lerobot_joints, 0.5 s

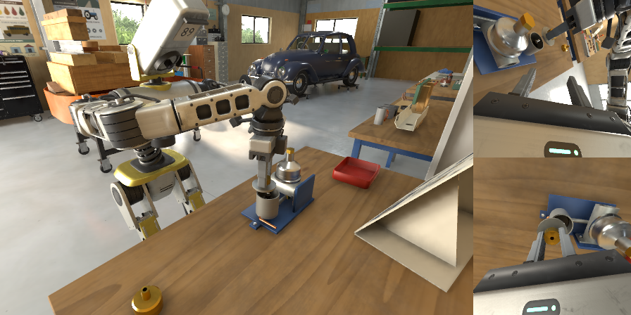R joints 98 9 -84 65 -86 100 -143, 513 -18 1012, 0 0 -100, -35 94 0, 27. L joints 46 66 -34 128 -75 51 28, 399 116 1057, 32 -83 -45, -51 -55 66, 63. Torso joints 372. Base. Camera 806 -445 1317, -60 67 -43, 74 67 0
{"right_j1.pos": 97.9, "right_j2.pos": 8.5, "right_j3.pos": -83.5, "right_j4.pos": 65.4, "right_j5.pos": -86.2, "right_j6.pos": 100.1, "right_j7.pos": -142.6, "right_grip.pos": 25, "left_j1.pos": 46.2, "left_j2.pos": 66.1, "left_j3.pos": -33.6, "left_j4.pos": 128.1, "left_j5.pos": -75.4, "left_j6.pos": 51.3, "left_j7.pos": 28.4, "left_grip.pos": 57, "t1.pos": 371.7, "forward.pos": 0.0, "left.pos": 0.0, "turn_left.pos": 0.0}

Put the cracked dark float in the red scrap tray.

{"right_j1.pos": 93.9, "right_j2.pos": 28.4, "right_j3.pos": -85.4, "right_j4.pos": 79.5, "right_j5.pos": -88.0, "right_j6.pos": 97.3, "right_j7.pos": -101.2, "right_grip.pos": 0, "left_j1.pos": 68.3, "left_j2.pos": 42.8, "left_j3.pos": -54.0, "left_j4.pos": 126.1, "left_j5.pos": -116.4, "left_j6.pos": 76.4, "left_j7.pos": 66.3, "left_grip.pos": 31, "t1.pos": 371.7, "forward.pos": 0.0, "left.pos": 0.0, "turn_left.pos": 0.0}
